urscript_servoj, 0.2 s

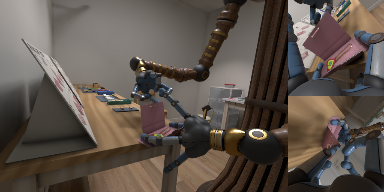R joints 64 14 -58 91 68 -103 -80, 562 -152 103, -8 82 -57, 9 58 81, 15, tips 0 0 179, 35 0 132, 0 35 132, -34 0 132. L joints 76 23 -119 78 133 -28 -29, 582 -75 11, 44 -88 -18, -89 -45 0, 156, tips 0 88 179, 146 0 157, 0 -88 179, -146 0 158. Torso joints 497. Camera 841 352 211, -39 -91 -15, -92 38 7
servoj([1.1134, 0.2435, -1.0184, 1.5928, 1.1852, -1.7946, -1.4042]) # right
rq_move(235) # right
set_thumb([0.000, 0.000, 0.179]) # right
set_index([0.035, 0.000, 0.132]) # right
set_middle([0.000, 0.035, 0.132]) # right
set_ring([-0.034, 0.000, 0.132]) # right
servoj([1.3183, 0.4035, -2.0829, 1.3627, 2.3222, -0.4816, -0.5063]) # left
rq_move(52) # left
set_thumb([0.000, 0.088, 0.179]) # left
set_index([0.146, 0.000, 0.157]) # left
set_middle([0.000, -0.088, 0.179]) # left
set_ring([-0.146, 0.000, 0.158]) # left
set_torso([0.497])

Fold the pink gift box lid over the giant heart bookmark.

servoj([1.1452, 0.1437, -1.0160, 1.6559, 1.1344, -1.7976, -1.3628]) # right
servoj([1.3122, 0.4035, -2.0798, 1.3563, 2.3185, -0.4771, -0.5048]) # left
rq_move(48) # left
set_thumb([0.000, 0.089, 0.178]) # left
set_middle([-0.008, -0.089, 0.179]) # left
